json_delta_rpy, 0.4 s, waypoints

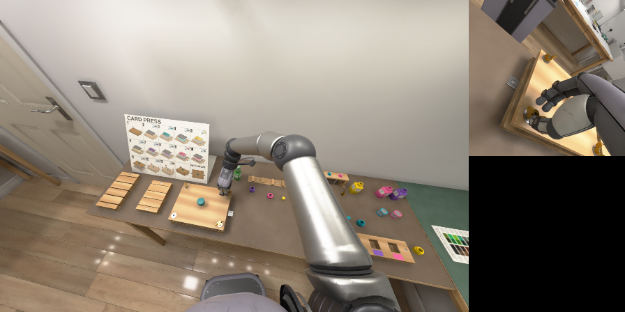R 468 -6 881, 0 0 -100, -85 53 0, 15, tips 13 25 104, 20 53 105, 5 53 105, -8 34 55. Base. Head -5 49. Camera 129 -8 1493, 66 -6 -75, -9 -100 0

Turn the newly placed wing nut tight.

{"arm": {"position": {"x": -1.3, "y": 1.9, "z": -10.6}, "rotation": {"roll": 0.1, "pitch": -0.4, "yaw": -33.6}, "thumb": {"thumb_x": 0.2, "thumb_y": -0.1, "thumb_z": 0.0}, "index": {"index_x": 0.0, "index_y": -0.5, "index_z": 0.0}, "middle": {"middle_x": 0.0, "middle_y": -0.7, "middle_z": 0.0}, "ring": {"ring_x": 0.0, "ring_y": 0.0, "ring_z": 0.5}}, "base": {"forward": -0.4, "left": -0.1, "turn_left": 0.0}}
